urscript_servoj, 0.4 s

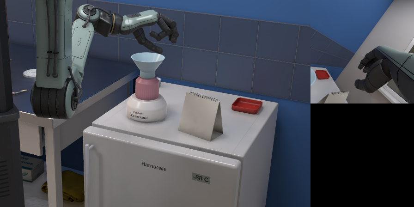R joints -55 -15 132 -70 -76 59, 471 170 315, 66 -15 -74, 72 -18 67, 34, tips 20 29 149, 31 83 150, 8 83 150, -13 48 80. Torso joints 816. Base. Camera -296 -1174 731, 45 81 -37, 88 -47 3
servoj([-0.9530, -0.2558, 2.3063, -1.2203, -1.3259, 1.0249])
rq_move(179)
set_thumb([0.020, 0.029, 0.149])
set_index([0.031, 0.083, 0.150])
set_middle([0.008, 0.083, 0.150])
set_ring([-0.013, 0.048, 0.080])
set_torso([0.816])
set_base([0.000, 0.000, 0.0000])

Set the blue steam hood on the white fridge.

servoj([-1.1734, -0.2238, 2.1722, -1.2850, -1.3154, 1.1360])
set_index([0.031, 0.082, 0.150])
set_middle([0.008, 0.082, 0.150])
set_ring([-0.014, 0.048, 0.080])
set_base([0.000, 0.000, 0.0002])
